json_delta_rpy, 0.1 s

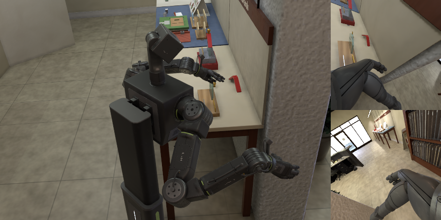R 234 -512 314, 79 39 -47, 27 -91 -30, 81, tips 13 -10 103, 18 89 104, 3 90 105, -11 90 102, -24 88 86. L 499 51 351, 29 -88 -38, -78 -45 43, 80, tips 13 8 104, 20 -84 105, 5 -87 105, -8 -34 56, -18 -33 51. Base. Camera -707 -1015 1246, 51 66 -55, 76 -65 -7

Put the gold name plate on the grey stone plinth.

{"left": {"position": {"x": 3.3, "y": 3.9, "z": -5.6}, "rotation": {"roll": 2.7, "pitch": -0.7, "yaw": -1.6}, "grip": 0.74, "thumb": {"thumb_x": 0.0, "thumb_y": -3.6, "thumb_z": 0.1}, "index": {"index_x": 0.0, "index_y": 2.9, "index_z": 0.0}, "middle": {"middle_x": 0.0, "middle_y": 2.6, "middle_z": 0.0}}}
